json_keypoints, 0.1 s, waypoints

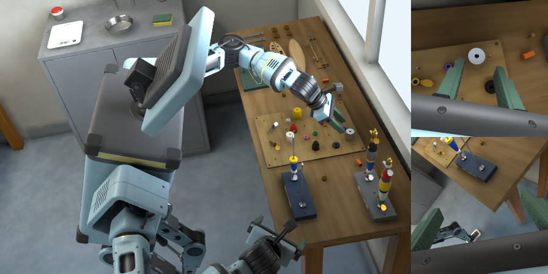R 419 -277 1070, 27 75 -60, 83 -50 -26, 110. L 674 226 942, 61 -15 -78, -25 -97 -1, 42. Base. Camera 392 -972 2126, -12 71 -70, 99 1 -15
{"right": {"points": [386.6, -366.7, 1142.8, 365.0, -244.0, 1087.1, 472.4, -309.1, 1053.7]}, "left": {"points": [601.6, 243.7, 1036.3, 666.4, 196.1, 942.0, 682.1, 256.1, 942.8]}, "base": [0.0, 0.0, 0.000]}

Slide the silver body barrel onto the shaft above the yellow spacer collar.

{"right": {"points": [386.2, -367.2, 1142.7, 365.1, -244.5, 1086.8, 472.9, -309.6, 1054.5]}, "left": {"points": [610.4, 247.1, 1034.2, 676.0, 200.3, 940.1, 691.1, 260.5, 941.2]}, "base": [-0.7, 0.2, 0.000]}
